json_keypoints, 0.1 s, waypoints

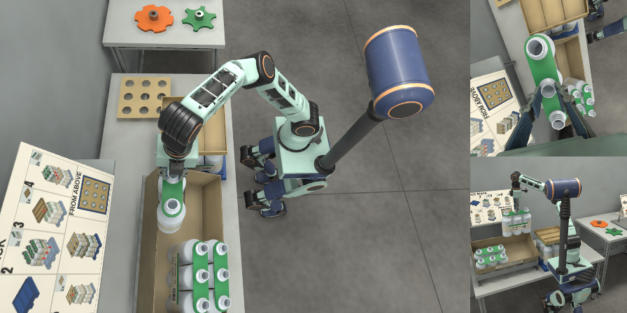R 503 264 1184, 16 0 -99, -99 0 -16, 32. Base. Camera 411 549 1941, -10 -40 -91, -99 6 9
{"arm": {"points": [483.4, 263.9, 1302.2, 528.1, 263.9, 1188.0, 477.3, 263.9, 1179.7]}, "base": [0.0, 0.0, 0.000]}

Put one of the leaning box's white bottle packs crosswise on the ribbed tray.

{"arm": {"points": [505.5, 216.3, 1308.1, 530.2, 215.5, 1190.3, 510.4, 215.5, 1187.8]}, "base": [-0.2, -0.4, 0.000]}
